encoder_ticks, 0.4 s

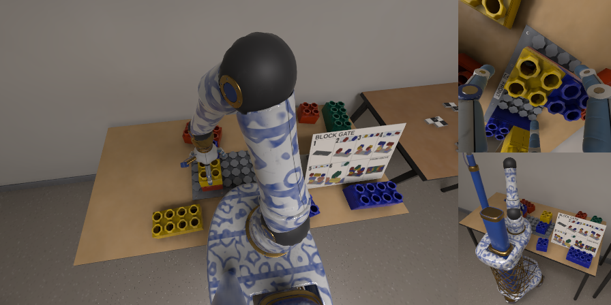R joints -29 22 4 132 -3 26 35, 344 182 187, 1 1 -100, 100 1 1, 142, tips 0 -79 147, 68 40 147, -69 40 146. Torso joints 571. Base. Head -8 60. Camera 6 142 859, 50 -7 -87, -14 -99 0
1717,2293,2092,3549,2013,2344,2445,142,0,-79,147,68,40,147,-69,40,146,571,0,0,2048,1956,2730

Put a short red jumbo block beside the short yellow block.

1714,2270,2091,3543,2011,2378,2448,142,0,-79,147,69,40,147,-69,40,147,571,0,0,2048,1956,2730
